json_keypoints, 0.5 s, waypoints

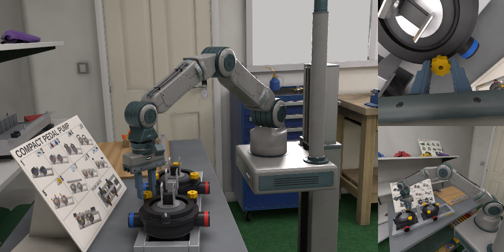R 529 445 976, 0 0 -100, 81 58 0, 28. Base. Camera 465 1494 1399, -6 -97 -22, -100 7 -4
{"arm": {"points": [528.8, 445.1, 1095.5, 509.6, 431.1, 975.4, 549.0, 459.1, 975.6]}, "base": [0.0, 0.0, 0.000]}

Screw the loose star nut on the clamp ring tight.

{"arm": {"points": [528.6, 446.2, 1095.7, 519.7, 452.0, 975.7, 537.4, 442.0, 975.6]}, "base": [0.5, 0.0, 0.000]}
